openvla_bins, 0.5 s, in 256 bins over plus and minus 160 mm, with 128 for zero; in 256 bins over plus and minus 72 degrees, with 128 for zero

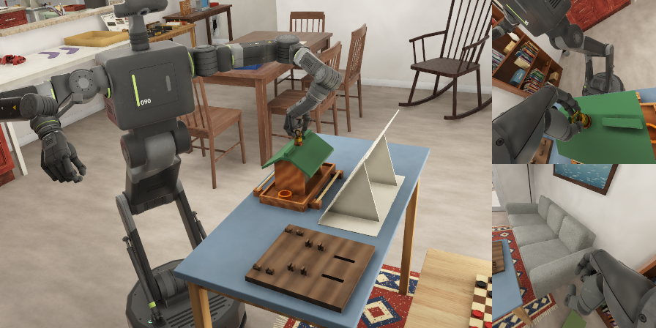R -413 39 1167, 48 79 38, 15 36 -92, 11, tips 18 29 107, 18 65 108, 7 44 74, -10 40 66, -21 39 60. L 185 -112 1641, 7 89 44, 100 -7 -1, 16, tips 15 -31 124, 25 -63 126, 6 -62 125, -10 -40 66, -21 -39 60. Base. Camera 860, -8 -89 -44

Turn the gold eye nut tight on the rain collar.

128 128 128 128 128 128 30 128 128 128 128 128 128 128 128 128 128 128 128 128 128 128 129 112 121 123 72 99 40 128 128 128 128 128 128 128 128 128 128 128 128 128 128 128 128 128 128
